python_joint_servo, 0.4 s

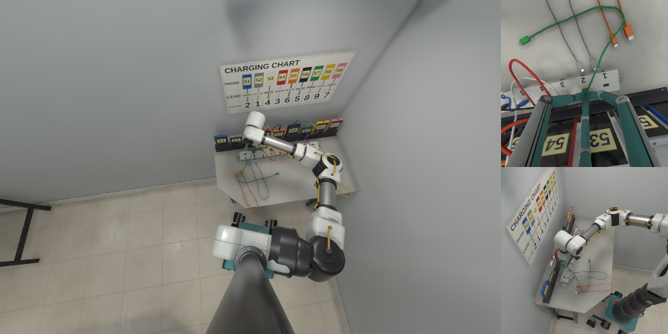R joints 69 13 -80 99 68 -97 15, 530 86 80, 4 1 -100, 37 93 2, 0, tips 0 -3 200, 6 4 200, -3 4 200. Torso joints 428. Base. Camera 38 7 1078, 35 7 -93, 20 -98 0
arm.servo_j([1.201, 0.219, -1.398, 1.731, 1.179, -1.699, 0.261])
arm.gripper.move(0.000)
arm.move_thumb(0.000, -0.003, 0.200)
arm.move_index(0.006, 0.004, 0.200)
arm.move_middle(-0.003, 0.004, 0.200)
torso.move(0.428)
base.move(0.000, 0.000, 0.000)

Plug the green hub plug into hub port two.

arm.servo_j([1.195, 0.217, -1.404, 1.724, 1.174, -1.691, 0.256])
arm.gripper.move(0.031)
arm.move_thumb(0.000, 0.017, 0.191)
arm.move_index(-0.020, -0.012, 0.187)
arm.move_middle(0.021, -0.012, 0.187)
